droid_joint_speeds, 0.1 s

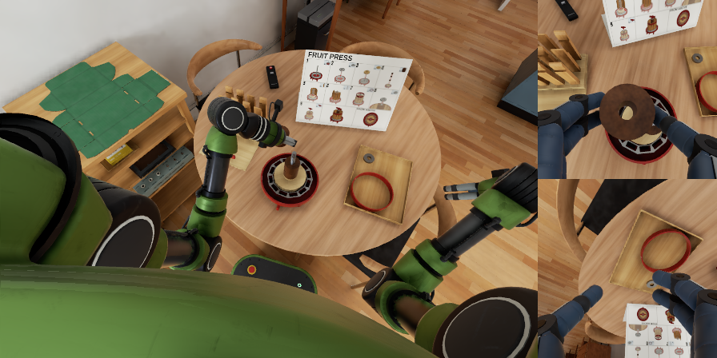R joints 30 7 125 -12 -90 -139, 491 -440 1000, 30 12 -95, -38 93 0, 55, tips 0 -36 145, 12 36 147, -12 35 147. L joints -2 1 133 47 -102 88, 508 107 1029, 57 -14 -81, -25 -97 -1, 45, tips 0 30 145, 12 -31 146, -12 -32 146. Torso joints 635. Base. Camera 91 17 1619, 41 12 -90, 29 -96 0

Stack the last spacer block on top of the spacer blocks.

[0.00, 0.00, 0.00, 0.00, 0.00, 0.00, 0.56, 0.000, 0.000, 0.000, 0.000, 0.000, 0.000, 0.000, 0.000, 0.000, -0.27, -0.06, -0.03, -0.03, 0.09, -0.05, 0.76, 0.000, 0.000, 0.000, 0.000, 0.000, 0.000, 0.000, 0.000, 0.000, 0.000, 0.000, 0.000, 0.00]
